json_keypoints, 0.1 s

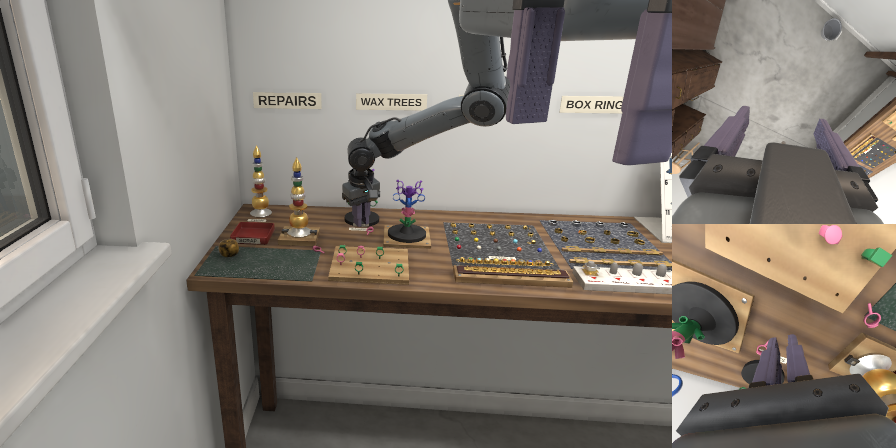R 107 -579 59, -7 -18 -98, 97 22 -11, 14. L 292 448 561, 0 0 -100, 0 -100 0, 94. Base. Camera 514 715 628, -23 -89 -39, -97 25 -1
{"right": {"points": [115.8, -556.6, 176.7, 90.7, -582.3, 60.9, 123.5, -574.7, 57.1]}, "left": {"points": [291.7, 447.7, 681.5, 291.6, 390.6, 561.5, 291.7, 504.6, 561.5]}, "base": [0.0, 0.0, 0.000]}

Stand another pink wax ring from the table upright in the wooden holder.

{"right": {"points": [98.2, -586.7, 171.0, 74.8, -601.5, 53.0, 108.6, -602.3, 51.3]}, "left": {"points": [291.8, 447.9, 681.6, 291.6, 390.9, 561.6, 291.7, 504.9, 561.7]}}
